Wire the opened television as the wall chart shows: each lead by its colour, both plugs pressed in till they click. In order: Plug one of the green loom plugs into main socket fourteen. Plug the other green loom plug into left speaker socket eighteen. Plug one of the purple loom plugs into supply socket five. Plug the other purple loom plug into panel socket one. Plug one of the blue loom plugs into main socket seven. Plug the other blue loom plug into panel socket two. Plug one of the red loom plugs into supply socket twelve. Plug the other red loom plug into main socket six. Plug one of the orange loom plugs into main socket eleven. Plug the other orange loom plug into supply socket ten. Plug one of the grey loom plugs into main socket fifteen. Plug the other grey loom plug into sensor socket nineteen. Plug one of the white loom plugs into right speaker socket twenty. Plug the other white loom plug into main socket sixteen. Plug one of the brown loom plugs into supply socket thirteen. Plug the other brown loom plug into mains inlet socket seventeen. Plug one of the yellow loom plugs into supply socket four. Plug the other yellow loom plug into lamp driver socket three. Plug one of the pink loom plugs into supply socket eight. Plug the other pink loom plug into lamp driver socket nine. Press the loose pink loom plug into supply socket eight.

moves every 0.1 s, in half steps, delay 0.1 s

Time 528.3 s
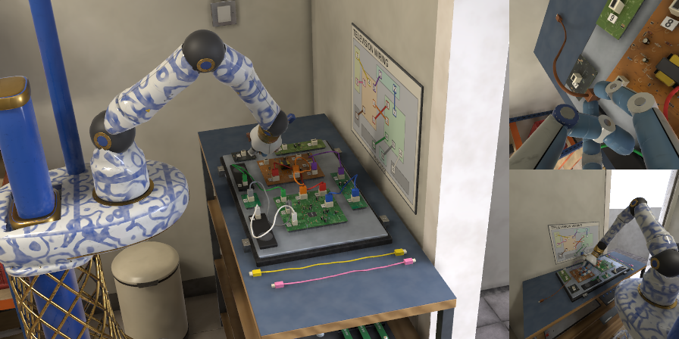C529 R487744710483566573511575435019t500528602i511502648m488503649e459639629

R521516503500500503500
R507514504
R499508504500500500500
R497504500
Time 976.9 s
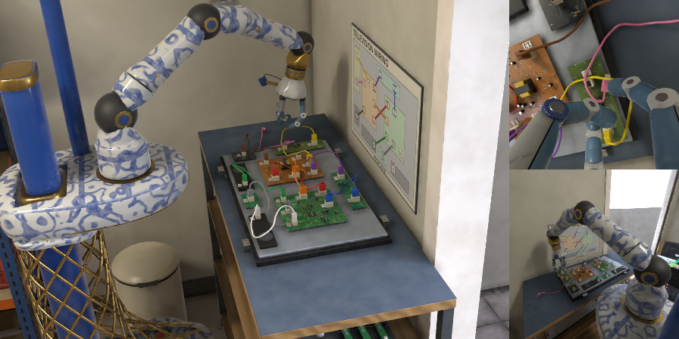C529 R504740741474596493556521580027t500515622i521512647m479512647e454646709

R501500501518438513500t500500501
R501498501516440515500
R503500503518440513500t500500501
R503502503518440513500t500500501
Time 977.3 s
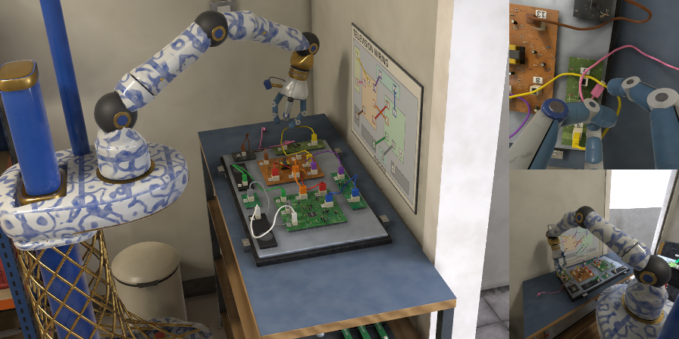C529 R504740741468594491511512599027t500516623i521512647m479512647e459651707

R501502501518440513500t500499502
R500500503520438513500
R501500501522440515500t500499502
R503500500522440515500t500500501
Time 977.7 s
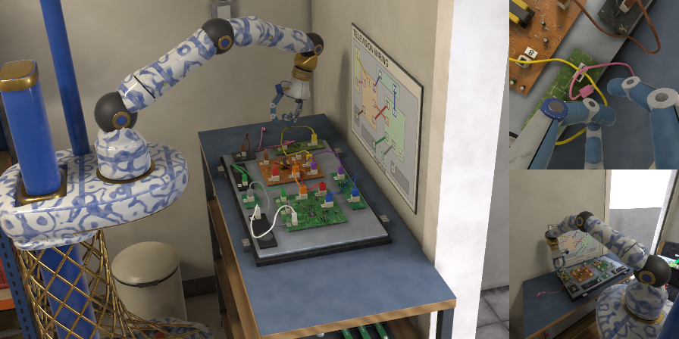C529 R505740741464593490464496593027t500515625i521512647m479512647e462656706

R503502503523440516500t500501498
R503500503523442516500t500501497
R501500501522448515500
R499500501519456512500
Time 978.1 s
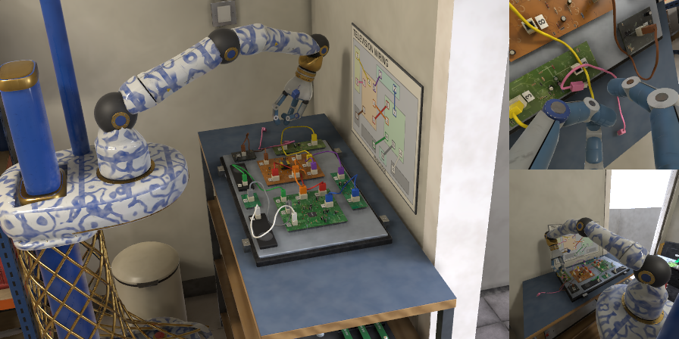C529 R505740742458590488428475565027t500515624i521512647m479512647e466663705

R500500500514468508500
R501500501509480505500
R500500500503490503500
hold
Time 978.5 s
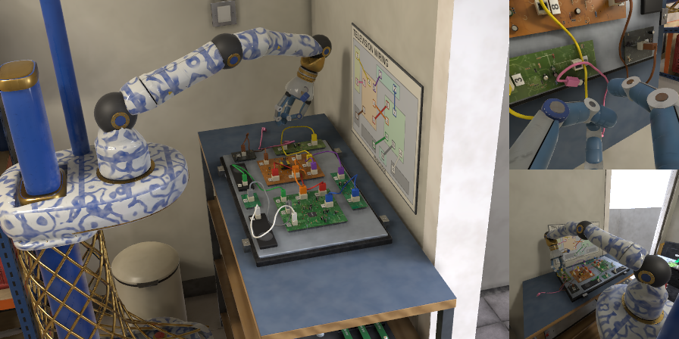C529 R505740742456589487418466545027t500516623i521512647m479512647e467667705

Rt500500501
R500500500
Rt500508490i497498500m503499500
Rt500512484
Rt500511484
